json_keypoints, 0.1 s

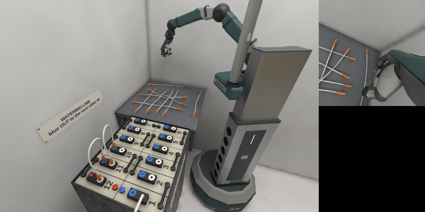R 460 475 1145, -31 -27 -91, 66 63 -41, 8, tips 17 30 105, 18 64 106, 6 43 73. Base. Camera -805 645 1479, 84 -6 -54, -8 -100 -1
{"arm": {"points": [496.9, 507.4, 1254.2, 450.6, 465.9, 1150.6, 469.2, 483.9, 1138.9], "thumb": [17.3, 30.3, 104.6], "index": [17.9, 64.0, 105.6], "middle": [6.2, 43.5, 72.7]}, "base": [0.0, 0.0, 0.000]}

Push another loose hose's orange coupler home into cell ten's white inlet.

{"arm": {"points": [507.3, 495.0, 1214.4, 458.5, 469.5, 1106.4, 484.1, 488.9, 1095.6], "thumb": [17.2, 26.3, 106.8], "index": [16.8, 67.6, 107.8], "middle": [6.2, 43.5, 74.8]}}
